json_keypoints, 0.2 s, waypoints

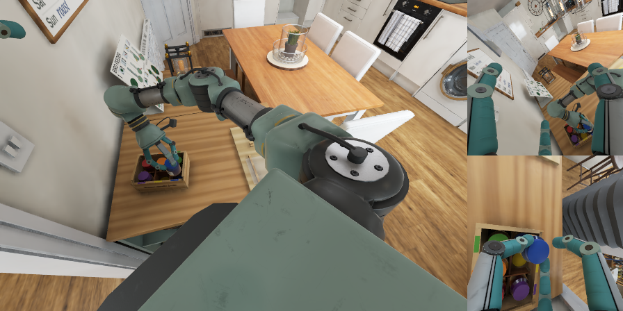R 479 -159 153, -57 -4 -82, -43 87 25, 39, tips 0 -30 146, 19 11 144, -27 15 147. L 430 -94 659, 58 -77 -25, -81 -59 -6, 142, tips 0 82 147, 71 -41 147, -71 -41 147. Base. Head -47 54. Camera 77 -54 681, 40 -43 -81, -73 -68 0
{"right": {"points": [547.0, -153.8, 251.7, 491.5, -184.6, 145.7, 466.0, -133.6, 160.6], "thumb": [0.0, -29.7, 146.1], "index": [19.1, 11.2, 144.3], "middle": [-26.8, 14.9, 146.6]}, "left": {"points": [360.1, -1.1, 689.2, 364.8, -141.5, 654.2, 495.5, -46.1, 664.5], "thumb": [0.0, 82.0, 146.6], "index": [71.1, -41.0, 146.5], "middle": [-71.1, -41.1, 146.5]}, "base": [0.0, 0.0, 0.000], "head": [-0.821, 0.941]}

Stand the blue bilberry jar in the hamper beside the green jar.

{"right": {"points": [547.5, -153.5, 217.9, 488.3, -178.1, 114.2, 469.4, -140.4, 125.2], "thumb": [0.0, -24.5, 144.6], "index": [18.4, 10.8, 143.5], "middle": [-21.1, 8.5, 144.4]}, "left": {"points": [359.8, -1.4, 689.3, 364.5, -141.8, 654.2, 495.2, -46.4, 664.6]}, "head": [-0.819, 0.941]}
